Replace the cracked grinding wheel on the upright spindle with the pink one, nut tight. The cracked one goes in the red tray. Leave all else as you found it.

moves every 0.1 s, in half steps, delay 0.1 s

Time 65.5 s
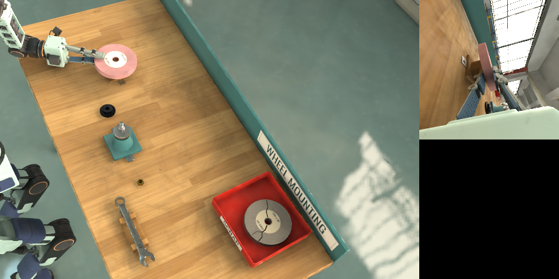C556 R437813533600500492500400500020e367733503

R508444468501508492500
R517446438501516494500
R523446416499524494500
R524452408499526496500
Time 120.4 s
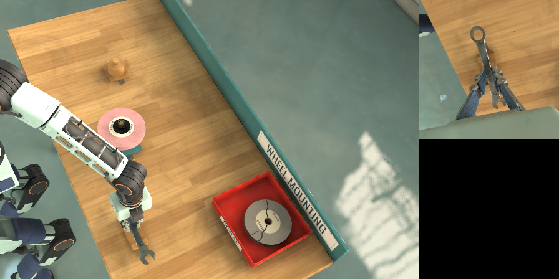C556 R480815380500600500587500549018e408703408

R500404502500498500500
R498400509500496500500
R489402526500496500500
R480416548500496500500
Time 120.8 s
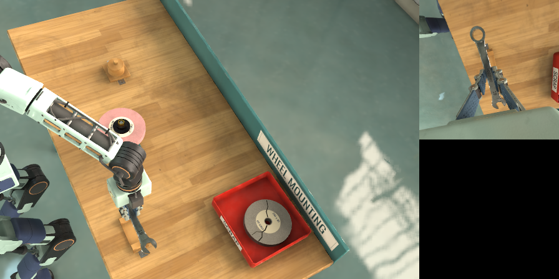C556 R479794383500600500586500551018e400698411

R472440570500496500500
R465468586500496502500
R463488596500494502500
R463496598
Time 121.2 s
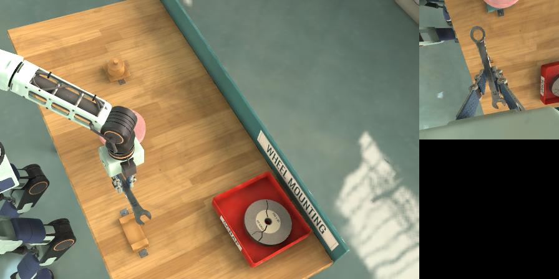C556 R472785400500600499584500554018e389693418

R463500596502496500500
R463500596502494500500
R461500599
R461500599500496502500
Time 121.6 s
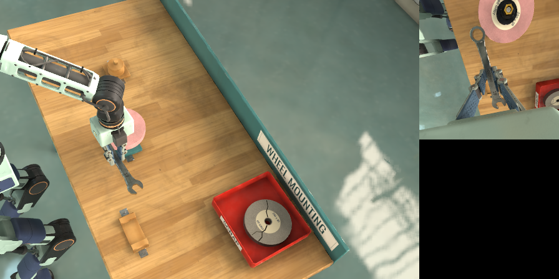C556 R464786422501600499582500557018e379690424

R461500599500494502500
R461500599502494502500
R461498599502496500500
R463498596502496500500
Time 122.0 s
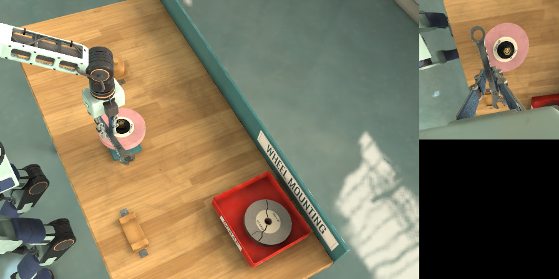C556 R455786443500600499580500560018e373689427

R463498596502496500500
R461500597500496502500
R461500599500494502500
R464502594
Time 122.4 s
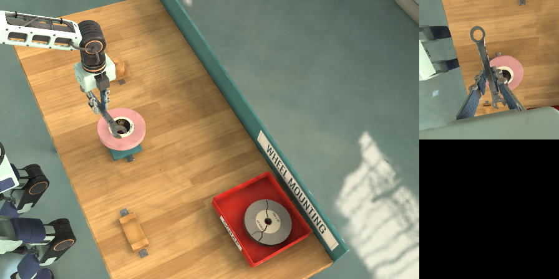C556 R447786464500600499578501562018e371689429

R468508583502496500500
R475516565502496500500
R486528537
R494538511
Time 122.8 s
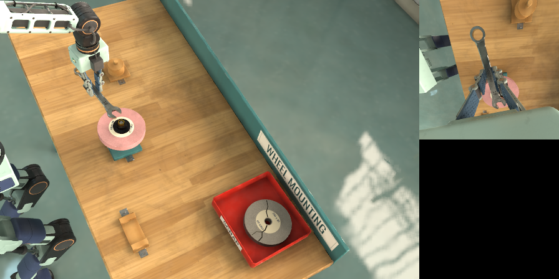C556 R442789478500600499577501564018e374690431

R498526500
hold
hold
hold
